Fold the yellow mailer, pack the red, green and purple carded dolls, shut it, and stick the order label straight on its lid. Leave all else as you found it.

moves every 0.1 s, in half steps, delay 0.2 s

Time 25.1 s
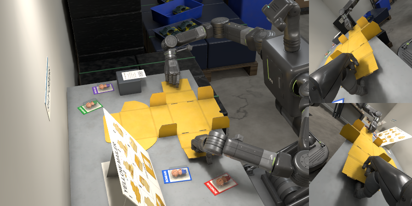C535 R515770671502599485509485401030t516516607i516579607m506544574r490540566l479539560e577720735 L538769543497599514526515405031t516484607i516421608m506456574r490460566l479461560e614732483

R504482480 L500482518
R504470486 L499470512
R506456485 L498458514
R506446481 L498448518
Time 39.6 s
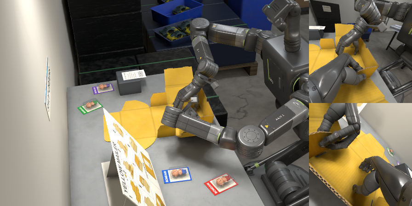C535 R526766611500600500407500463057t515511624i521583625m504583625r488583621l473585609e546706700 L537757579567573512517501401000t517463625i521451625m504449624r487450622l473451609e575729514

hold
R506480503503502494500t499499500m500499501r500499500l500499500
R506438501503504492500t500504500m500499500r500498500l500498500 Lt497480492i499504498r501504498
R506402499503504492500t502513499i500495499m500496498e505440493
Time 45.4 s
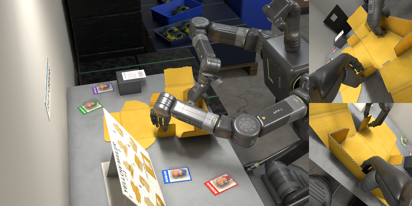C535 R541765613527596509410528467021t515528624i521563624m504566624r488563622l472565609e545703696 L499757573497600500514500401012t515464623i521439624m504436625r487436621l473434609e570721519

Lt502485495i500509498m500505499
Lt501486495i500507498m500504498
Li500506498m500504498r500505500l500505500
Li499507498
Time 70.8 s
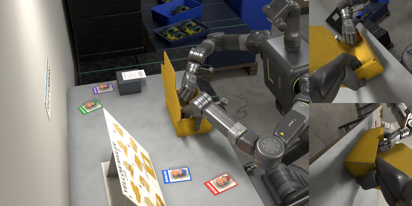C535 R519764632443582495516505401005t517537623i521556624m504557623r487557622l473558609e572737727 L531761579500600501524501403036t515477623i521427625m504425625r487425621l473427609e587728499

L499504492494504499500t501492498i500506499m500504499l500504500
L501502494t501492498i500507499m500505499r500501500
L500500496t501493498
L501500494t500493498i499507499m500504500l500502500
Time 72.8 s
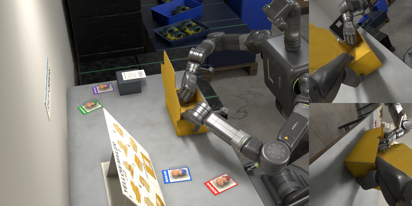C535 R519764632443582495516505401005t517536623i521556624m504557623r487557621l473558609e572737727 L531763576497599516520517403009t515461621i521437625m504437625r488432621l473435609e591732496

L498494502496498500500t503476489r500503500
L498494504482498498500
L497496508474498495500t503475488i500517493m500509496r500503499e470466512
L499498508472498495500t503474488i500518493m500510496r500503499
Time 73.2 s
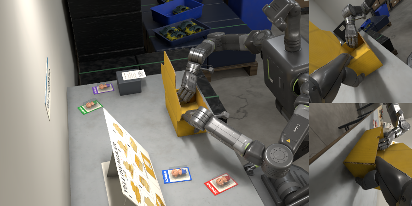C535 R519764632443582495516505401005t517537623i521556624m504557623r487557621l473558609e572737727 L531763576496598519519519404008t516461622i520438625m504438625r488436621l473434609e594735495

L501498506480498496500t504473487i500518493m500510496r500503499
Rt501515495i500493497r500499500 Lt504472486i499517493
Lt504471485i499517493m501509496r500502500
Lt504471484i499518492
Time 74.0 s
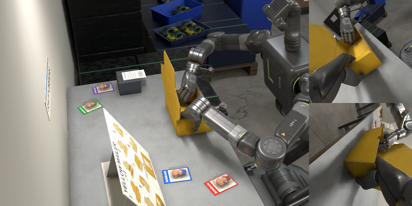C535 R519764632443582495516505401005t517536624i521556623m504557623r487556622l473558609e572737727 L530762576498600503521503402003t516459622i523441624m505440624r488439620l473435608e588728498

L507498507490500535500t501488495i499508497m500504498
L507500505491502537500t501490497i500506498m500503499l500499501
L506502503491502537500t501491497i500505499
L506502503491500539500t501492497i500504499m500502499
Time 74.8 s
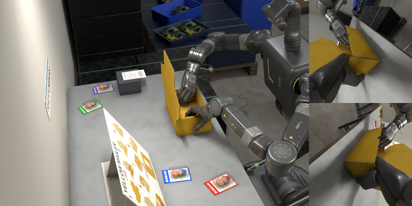C535 R519764633443582495516505401005t517536624i521556623m504557623r487556622l473558609e572737727 L531762576453587490520500402006t515462623i521442624m504441625r488440621l473435609e596729492

L500516500m500502499
L498522502r500501500
L498526500i499503500e504508499
L496530500t500494499i500501500m500501500e504508499
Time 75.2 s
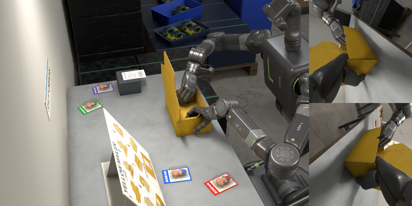C535 R519764632443582495516505401005t517536624i521556623m504557623r487556622l473558609e572737727 L530763576445582488521500402006t517463623i521442624m504441624r488439622l473436609e598731491

L494530499t501499500i500499500m500499500r500499500
L492530499t501500500i501498500r500498500l500499500
L492528497t501500499i500497500m500497500r500497500l500498500
L490530497i500499500l500499500
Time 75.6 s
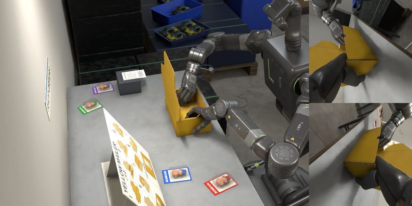C535 R519764632443582495516505401005t517536624i521556623m504557623r487556622l473558609e572737726 L530764577445583489521500402008t515465624i521443624m504442624r488440621l473436609e597731492

L491530495
Rm501498499 L491530493t501496499
L491530493t501495499
L491530493t502494499
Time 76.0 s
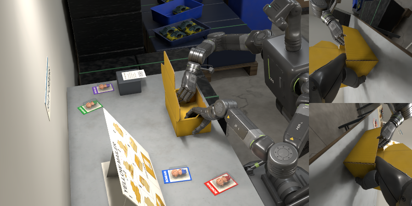C535 R519764632443582495515505401005t517536624i521556623m504557623r487557622l473558609e572737726 L530764577445583489520500402013t516468624i521441624m504439624r488437621l473435609e597731492

Rm500498499 Lt502493499
Lt502492498
Lt502492498
Lt502491498
Rt502521492i499491497m500497499r500498499 L493526493t502494498i500497500m500497500r500497500l500497500
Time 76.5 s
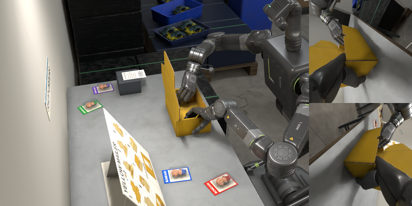C535 R519764633443582496515505401005t517536624i521556623m505557623r487556622l473558609e572737726 L529765577445583488521500402013t516468624i521441624m504439624r488437621l473435609e597731492

Rt504533483i499484493m500493497r501497499 L491510493500502504500
Rt503530486i499486494m500494497 L489496495500504504500m500498500r500498500l500498500
Rt501510496i500495498m500498499r500499500 L489494495t501500499i500495501m500496501r500496500l500496500
Rt500499500i500501500m500502500r499501500l500501500 L492496497t499503499i500494501m500496501
Rt500498500i501502500m500503500r499503500l500502500 Lt498505500m500496501
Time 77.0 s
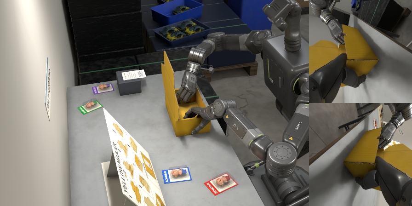C535 R519764633443582496515506401004t517536624i521555623m504556623r488556622l473558609e572737726 L528764577445583488520499402014t518467624i521438624m504436624r487435621l473432609e596731492

Rt500499500i500503500m500503500r500503500l500503500 Lt498506500
Rt500499500i500503500m500503501r500504500l500503500 Lt498505501i500499500l499500500
Rt500494500i500507501m500506501r500507500l500507500 Li500499500
Rt499492500i500508501m500507501r500510500l500509500 Lt499502501
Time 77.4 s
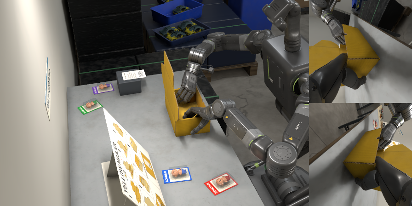C535 R519764632443582495516505401010t517533624i521558624m504559623r487558622l473561609e572737727 L528763577444582488519500402025t516472623i521433625m504432625r487431621l473429609e596731492

R500510504500498502500t498492500i500507501m500507501l500508500
Rt498496500i500505501r501505500
R500502504500498500500i500504501m500504501r501503500l500503500 L502492500t500503500i500497500m500497500r500497500l500497500
R503466504495496491500t499497500i500506500m500506501r500504500l500505500 L504454499503500488500t500505500i500495500m500495500r500495500l500495500
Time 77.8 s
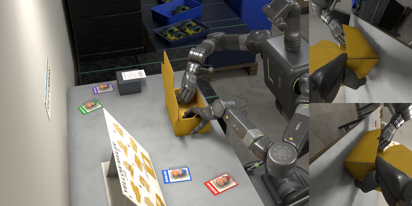C535 R519764632443582495516505401026t516525624i521566625m504566624r487568622l473570609e572737727 L528763577444582488519500402028t515475624i521432625m504432625r487431621l472429609e596731492

R507422507493494479500t500498500i500503500m500504501r500503500l500503500 L510410497505500474500t500503500i500498500m500497500r500498500l500498500
R515388508495496471500t500493500i500507500m500508500r500507500l500507500 L520384498508500467500t500506500i500494500m500493500r500494500l500494500
R523388509502500466500t500497500i500503500m500502500r500502500l500502500 L531390496508498465500t500502500i500498500m500498500r500498500l500498500
R520414515502512470500t500492500i500507500m500507500r500507500l500507500 L531420480505486472500t500507500i500493500m500493500r500493500l500493500
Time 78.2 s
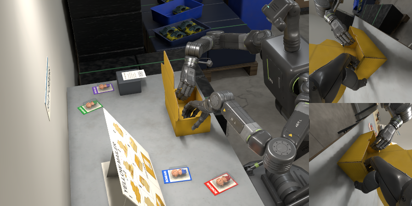C535 R520755633452587491519500402034t515523624i521571625m504572625r487572622l473574609e570734727 L529752576454588490520499402035t515478624i521428625m504428625r487428621l472425609e594726492

R511442522499524476500t500498500i500502500m500502500r500502500l500502500 L525450463502472482500t500502500i500498500m500499500r500498500l500499500
R503468527498532482500t500493500i500507500m500507500r500507500l500505500 L520478452501464490500t500507500i500493500m500493500r500493500l500494500
R499482526498536486500t500498500i500502500m500502500r500502500l500502500 L516490452498462498500t500502500i500498500m500499500r500498500l500499500
R495490526495538489500t500493500i500507500m500507500r500507500l500507500 L512498449496460500500t500507500i500493500m500493500r500494500l500493500e533484476
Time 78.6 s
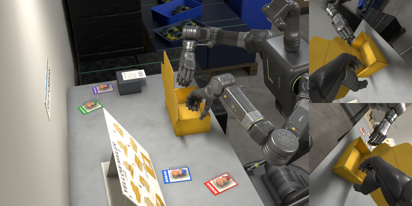C535 R524739637469595495508497400046t515517624i521577625m504578625r487578622l472580609e565727724 L535738571470595489532499405046t515484624i521423625m504423625r487422622l472420610e593716491

R495492524495538491500t500498500i500502500m500501500r500502500l500502500 L512502451496460501500t500502500i500499500m500499500r500499500l500498500
R495494524495538491500t500493500i500507500m500506500r500507500l500506500 L512502451496460501500t500506500i500494500m500494500r500494500l501496500
R493496523495538493500t500498500i500501500m500501500r500501500l500501500 L512502451496460501500t500502500i500499500m500498500r500498500l500499500
R493498525495538493500t500494500i500505500m500506500r500505500l501502500 L510500449496460501500t500505500i500495500m500495500r500495500l500496499
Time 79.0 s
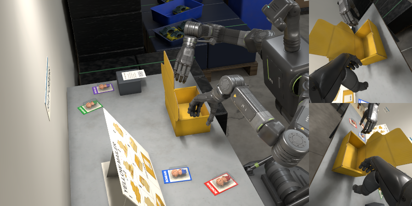C535 R523737642476597499481495402056t515511624i521583625m504583625r487583622l472585609e568724728 L538738561475595479557497418056t515489624i521417625m504418625r487417622l472415610e600713487

R493498523497538494500t500498500i500501500m500502500r500501500l500501500 L510500451496462501500t500502500i500498500m500498500r500498500
R493498525497540494500t500495500i500505500m500505500r500505500l500503499 L512502451496462501500t500504500i500496500m500496500r500496500
R493498523495540493500t500498500i500502500m500502500r500502500l500503499 L512502449496460501500m500498500r500498500
R493498525495538493500t500496500i500504500m500504500r500504500l500504499e513488510 L512502449498460502500t500503500i500497500m500497500r500497500l500499500
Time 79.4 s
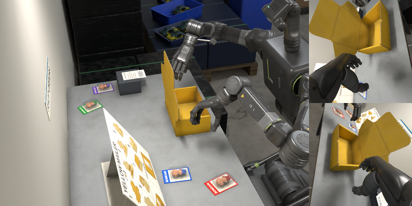C535 R521737647481598502455493411065t515507624i521587625m504587625r487587622l472589609e572723731 L540738550481594471578496437065t515493624i521413625m504413625r487413622l473411609e605712484

R493498525497538494500t500498500i500502500m500502500r500502500e509488507 L510500451498462502500t500503500m500498500
R493498525497538494500t500496500i500503500m500503500r500503500l499505498e507490507 L510502451496462501500i500498500m500497500r500497500l500498499
R491498523495538493500t500498500l500502499 L510502449494460501500t500503500i500498500m500497500l500497499
R491498525495538493500t500497500i500503500m500503500r500503500l500503499 L510500449496460501500i499498500r500498500l500496499
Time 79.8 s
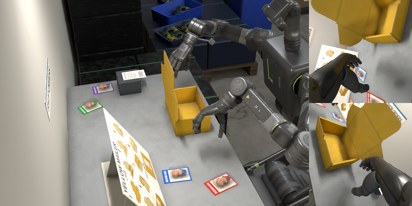C535 R520737653487599503432493427073t515503624i521591625m504591625r487591622l472593608e575721733 L542738539489593465592496461071t515496624i522410626m504410625r487410622l473409609e609711482

R489496525497538494500 L510498451496462501500t500503500i499497500m500498500r500498500
R489496527497540494500t500497500i500503500m500503500r500503500l500502499 L510500449496462501500r500498500l500499499
R483498526497540494500 L510502449496462501500t500502500i500498500m500498500r500497500l500497499
R475498527499538494500t500497500i500503500m500503500r500503500l500502499 L510502449496460501500
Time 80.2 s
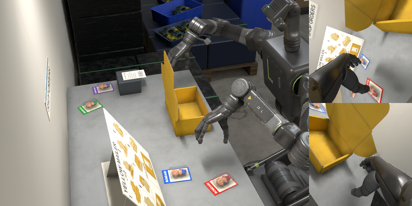C535 R517737658493600503414495449079t515500624i521594625m504594625r487594622l472596607e575720734 L544739529499592460599496489077t515499624i521407626m504407625r487407622l473407608e611711481

R462498528500536496500 L510500449496460501500t501502500i500498500m500497500r500498500l499496498e506494497
R434500526508528499500 L510500449496462501500
R409502521514518502500 L510502449496462501500t500502500i500497500m500498500r500498500l499498499
R393504515518506504500 L510508449496460501500
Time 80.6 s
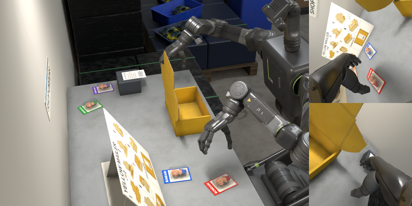C535 R511737664497600503403498474085t515497624i521597625m504597625r487597622l473596607e573720732 L546739518509591459599498517082t515501624i521405626m504405625r487404622l473405607e613711480

R388504512520498504500 L510520449496462501500t500501500m500499500l499496498
R388502512521496507500 L509548461496470501500t500501500
R388504512521494507500e451490444 L507572475498480502500
R388504512521494507500e453486442 L503556488
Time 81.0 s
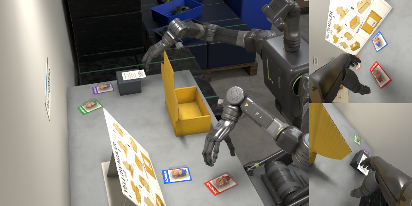C535 R489738668496599515402500478085t515496624i521597625m504597625r487597622l473596607e562721723 L549742508519590461590500543085t515503624i521403626m504403625r487403622l473406607e614711480

R386502512519494508500e453484436 L502522496500498500500
R388504512519496508500 L502500500500500500500
R389504515521496507500
R394504513519494506500
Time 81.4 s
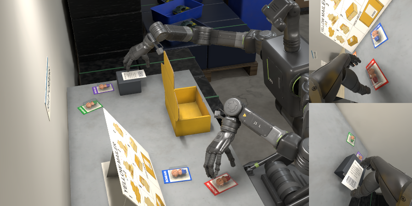C535 R465739670492596528403500475085t515496624i521597625m504597625r487597622l473596607e552719710 L549752505521590462587500548086t515504624i521403626m504403625r487403622l473406607e616715479

R398502510519494508500
R429500507513496506500
hold
R496496503
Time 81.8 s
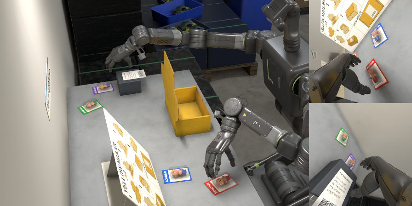C535 R443740673489591540404500473085t515496624i521597625m504597625r487597622l473596606e543714692 L549752505521590462587500548086t515504624i521403626m504403625r487403622l473406607e616715479

hold
hold
hold
hold
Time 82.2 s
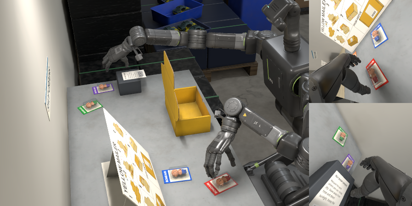C535 R441740674488590541404500472085t515496624i521597625m504597625r487597622l473596606e542712687 L549752505521590462588500548086t515504624i521403626m504403625r487403622l473406607e616715479

R504498502
L504498500
hold
hold
hold
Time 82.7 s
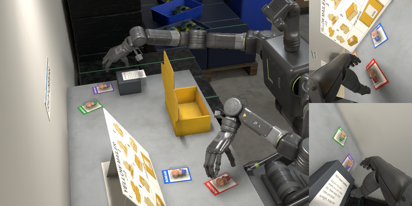C535 R441740674488590542404500472085t515496624i521597625m504597625r487597622l473596606e542713688 L549752505521590462588500548086t515504624i521403626m504403625r487403622l473406607e616715479

L506532501t500499500r500501500l499497499
L512562501500498500500t500494501i500502500m500501500r500502500l499499500
L510564501t500498500m500502500
L504540500t500498500i500501500m500501500r500503500l500501501
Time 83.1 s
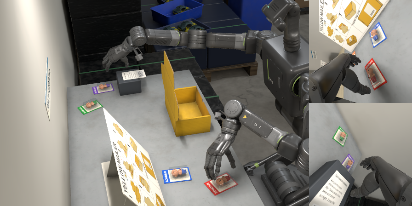C535 R441740674488590541404500472085t515496624i521597625m504597625r487597622l473596606e542713688 L550756505521590462587500548085t515503624i521403626m504403625r487403622l472405607e616716479

L502522500t500495500i500502500m500502500
L502510502t500501500i501500500m501500500
Lt500497500i500502500m500502500
Lt500501500m500502500
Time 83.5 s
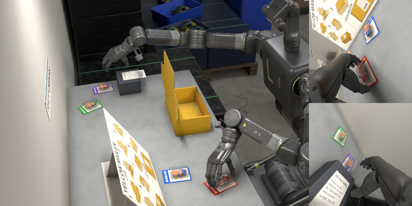C535 R441740674488590542404500472085t515496624i521597625m504597625r487597622l473596606e542713688 L551764505522590462587500549078t515498625i521405626m504405625r487406622l473407608e618719479

L502498500t500498500i500501500m500501500r500504500l500501500
Lt500493500i500503500m500502500l500502501
Lt500497500i500504500m500505500r500504500l500505501
Lt500493500i500509500m500510500r500505500l499504500
Lt500498500i500504500m500505500r500505500l500504500
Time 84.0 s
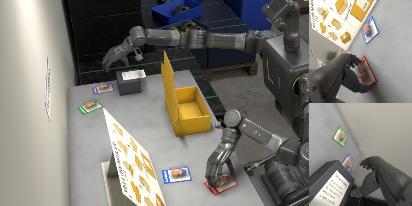C535 R441740674488590542404500472085t515496624i521597625m504597625r487597622l473596606e542713688 L551765505522590462587500549075t515497625i521407626m504407625r487409622l473410609e618720479

Lt500502500i500499500m500500499r500505500
Lt500497500i500499500m500499500r501500500
Lt500492500i500503500m500501500r500501500
Lt500488500i500506500m500503500
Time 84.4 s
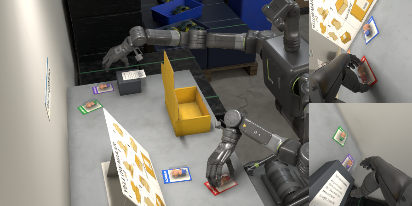C535 R441740674488590542404500472085t515496624i521597625m504597625r487597622l473596606e542713688 L551765505522590462587500549069t515496625i521411626m504412625r487414622l473414609e618720479

hold
Lt500489500i500506500m500505500l500501500
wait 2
L502452500r501502500e496478500
L502408500e492464501
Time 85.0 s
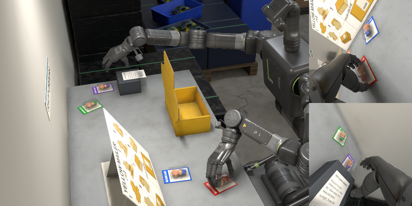C535 R441740674488590542404500472085t515496624i521597625m504597625r487597622l473596606e542713688 L551765505522590462587500549065t516493625i521413625m504413625r487413622l473415609e618720479

L501384504e488458501
L501392512500502500500e479462506
L491414541500506500500e458456515
L483440574500508500500e434442530
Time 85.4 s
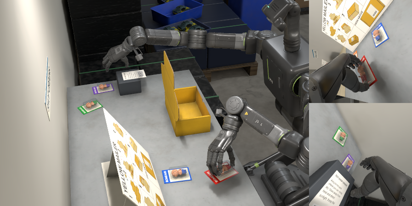C535 R442740674488590542404500472085t515496624i521597625m504597625r487597622l473596606e542713688 L551747506521590462587500549065t516493625i521413625m504413625r488413622l473416609e617714479

L478470598498510500500e420436541
L475486606498512500500e419434551
L474494610500512500500e422434557
L474494610502512500500e427426568
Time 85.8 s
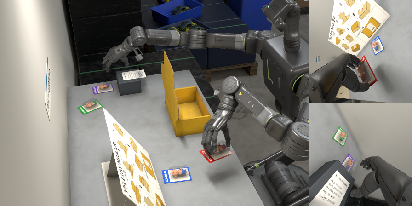C535 R441740674488590542404500472085t515496624i521597625m504597625r487597622l473596606e542713688 L547737521519590460590501543065t516493625i521413625m504413625r488413622l473416609e605703484

L476498610502512500500e432424576
L475496608500512500500e441422583
L474498610500514500500e446422596
L475498608500514500500e456428597
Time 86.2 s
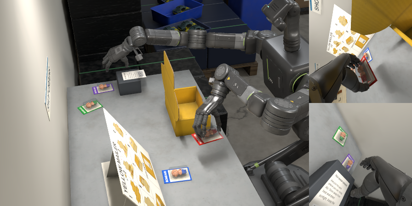C535 R441740674488590542404500472085t515496624i521597625m504597625r487597622l473596606e542713688 L541737543515590459593500536065t516493625i521413625m504413625r488413622l473416609e590688497

L475494608502512500500e458450594
L477498606502512500500e455482589
L475498606502512500500e455500585
L475500604502512500500e459506588
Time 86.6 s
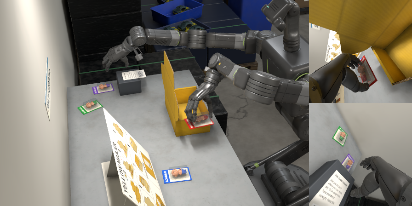C535 R442740674488590541404500472085t515496624i521597625m504597625r487597622l473596606e542713688 L535736566512590457596500527065t516493625i521413625m504413625r488413622l473416609e580674518

L474512600500512500500e461514590
L473524589500510502500e465520584
L483520554
L496508518
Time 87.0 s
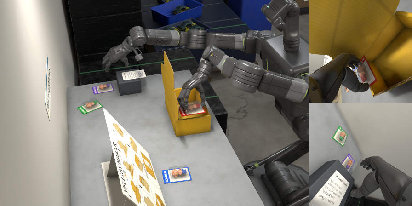C535 R441740674488590541404500472085t515496624i521597625m504597625r487597622l473596606e542713688 L529738587509589456598500519065t516493625i521413625m504413625r488413622l473416609e572674536

hold
hold
L502496498
L500516498
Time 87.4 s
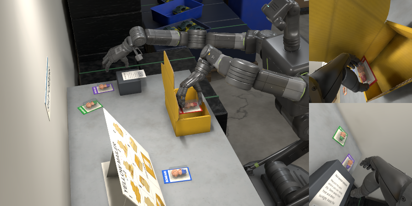C535 R441740674488590541404500472085t515496624i521597625m504597625r487597622l473596606e542712688 L527740592508590456598500518065t516493625i521413625m504413625r488413622l473416609e569676543

L500550496
L501576492500498500500
L503582492t499489499r500502500
L505570491
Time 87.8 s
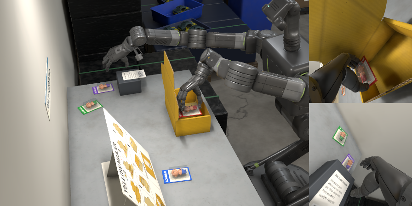C535 R441740674488590541404500472085t515496624i521597625m504597625r487597622l473596606e542712688 L527747591508590456598500518065t516493625i521413625m504413625r488413622l473416609e568679543

L506552487e492524497
L506534485
L503522488
L503512494
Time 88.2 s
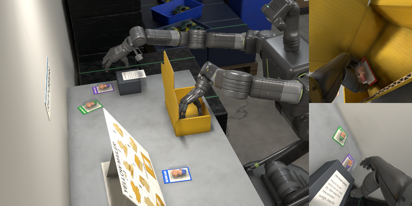C535 R441740674488590541404500472085t515496624i521597625m504597625r487597622l473596606e542713688 L528761589508590456598500518065t515493624i521413625m504413625r488413622l473416609e565687543

L502506496
L502502498t500495500i500503500m500502500r500501500
Lt500500501i500501500m500501500r500501500
Lt500501500i500499500m500499500r500499500l500499500
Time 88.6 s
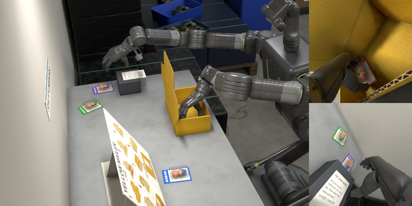C535 R441740674488590541404500472085t515496624i521597625m504597625r487597622l473596606e542713688 L528763588508590456598501519065t515493624i521413625m504413625r488413622l473416609e565688542

Lt500501500i500498500m500498500r500498500l500498500
Lt500501500i500497500m500497500r500497500l500497500
Lt500502500i500497500m500497500r500496500l500497500
Lt500505500i500495500m500495500r500495500l500494499
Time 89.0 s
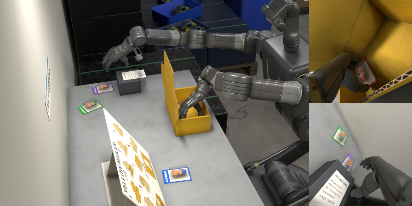C535 R441740674488590541404500472085t515496624i521597625m504597625r487597622l473596606e542713688 L528764588508590456598500519069t515495624i521411625m504411626r488412622l473414609e565688542

Lt500504500i500497500m500497500r500496500
Lm500498500l500495498
hold
Ll499498499
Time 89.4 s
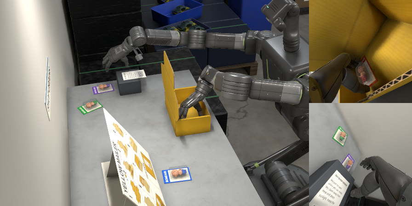C535 R441740674488590541404500472085t515496624i521597625m504597625r487597622l473596606e542713688 L528764588508590457598500519078t515500625i521407626m504407626r487407622l473407608e565688542

Ll499497499
hold
hold
hold
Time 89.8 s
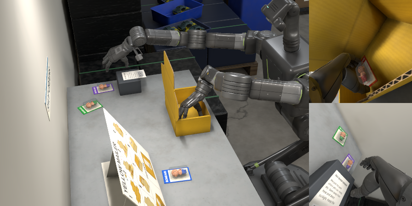C535 R441740674488590541404500472085t515496624i521597625m504597625r487597622l473596606e542713688 L528764588508590456598500519079t515500625i521407626m504407626r487407622l473407608e565688542

hold
hold
L504498497
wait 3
L501452504
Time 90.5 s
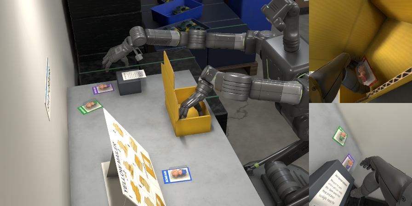C535 R441740674488590541404500472085t515496624i521597625m504597625r487597622l473596606e542713688 L528764588508590457598500519079t515500625i521407626m504407626r487407622l472405607e565688542

L501408508
L507384505502502500500t500495500i500502500m500501499e525438491
L519392494504504500500t500499500m500502500r500502500l500502501e529442473
L533414462512514501500t500496500i500504500m500505500r500504500l500504502e544452425
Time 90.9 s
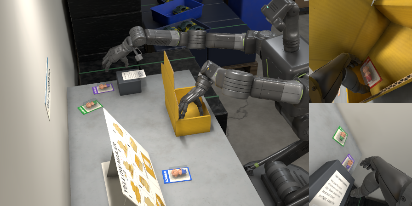C535 R441740674488590541404500472085t515496624i521597625m504597625r487597622l473596606e542713688 L528755589508590457598501519079t515500625i521407626m504407626r487407622l472405607e566684542

L545444429520522500500t500495500m500502500r500507500l500506502
L549462409524528501500t501479499i500510500m500505499
L550472407526530503500t500498500i500503500m500504500r500503500
L549476409526530503500t499497500i500504500m500509501r500505500l500505500
